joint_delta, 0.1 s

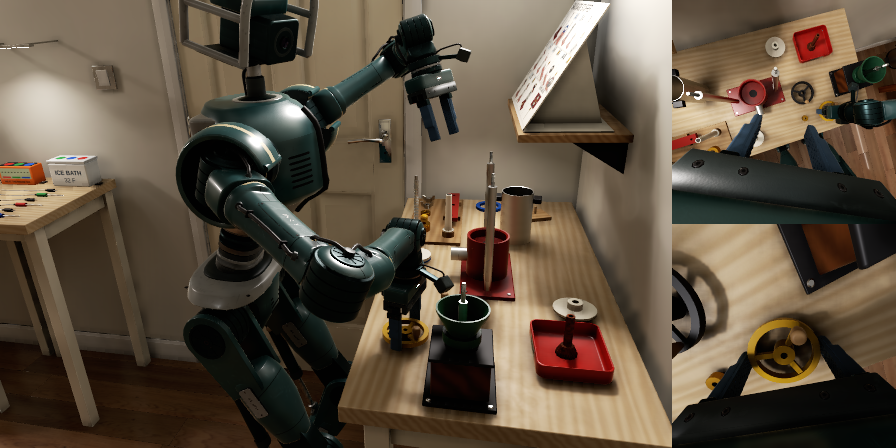R joints 72 40 -97 120 -112 81 -83, 341 -124 20, -1 1 -100, -25 -97 0, 90. L joints 120 41 -83 116 -73 89 48, 395 102 368, 30 -17 -94, -49 -87 0, 60. Torso joints 408. Base. Camera 456 -1024 633, -24 89 -38, 97 24 -6

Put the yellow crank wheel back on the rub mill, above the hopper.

R539509532531553538507490 B500500500
